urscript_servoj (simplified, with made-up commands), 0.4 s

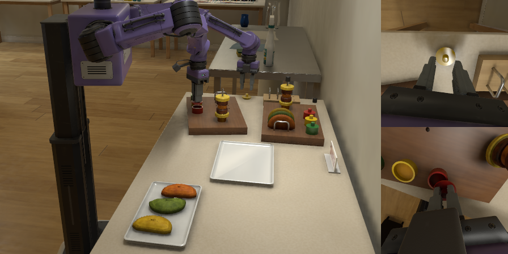R joints 110 11 62 105 -54 -74 78, 397 20 96, -1 -1 -100, 47 -89 0, 13. L joints 97 30 53 56 -42 -80 -69, 637 293 58, -1 0 -100, 94 -35 -1, 34. Torso joints 813. Base. Camera 339 -1600 649, 2 92 -39, 100 -2 1
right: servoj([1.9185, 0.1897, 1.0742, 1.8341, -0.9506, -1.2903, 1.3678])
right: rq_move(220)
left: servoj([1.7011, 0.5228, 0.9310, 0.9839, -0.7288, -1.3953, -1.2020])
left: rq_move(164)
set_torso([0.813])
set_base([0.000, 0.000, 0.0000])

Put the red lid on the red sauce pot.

right: servoj([1.9015, 0.1386, 1.0855, 1.7784, -0.9433, -1.2895, 1.3693])
right: rq_move(229)
left: servoj([1.6956, 0.5208, 0.9315, 0.9781, -0.7356, -1.3842, -1.2069])
set_base([0.000, 0.000, -0.0005])
